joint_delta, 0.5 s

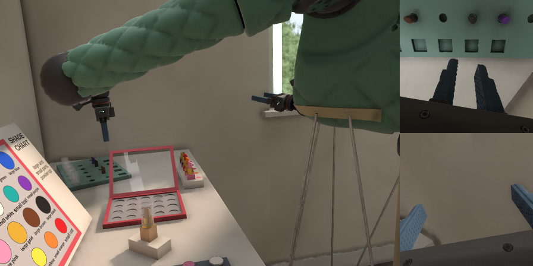R joints -25 88 -31 136 -72 -74 129, 510 -449 1004, 99 -2 17, -2 -100 1, 110. L joints 69 28 -77 78 73 -88 101, 897 105 902, -3 -2 -100, 80 -60 -1, 23. Torso joints 766. Base. Camera -110 883 1155, 57 -79 -20, -82 -58 -5

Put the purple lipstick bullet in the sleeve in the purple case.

L499448509366469524548500 B500500500
